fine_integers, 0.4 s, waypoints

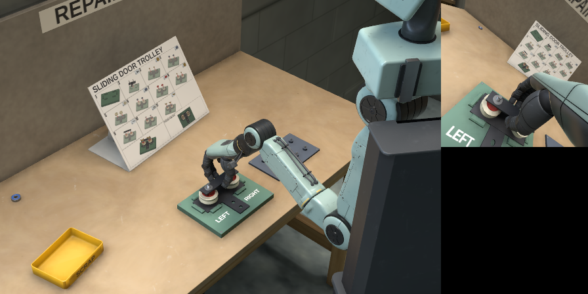R 492 294 80, 3 2 -100, 78 62 3, 28, tips 20 32 149, 30 79 150, 8 78 150, -13 48 80. Base. Camera -1002 543 1390, 78 -13 -62, -16 -99 1
49173,29409,8020,13583,28139,431,2799,1963,3182,14865,3041,7939,14961,841,7844,15025,-1330,4815,7988,0,0,0

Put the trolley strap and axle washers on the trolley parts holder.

49161,29399,8006,13460,28196,444,1224,2050,3971,14666,3041,7786,14959,842,7433,14815,-1330,4815,7788,-13,0,8
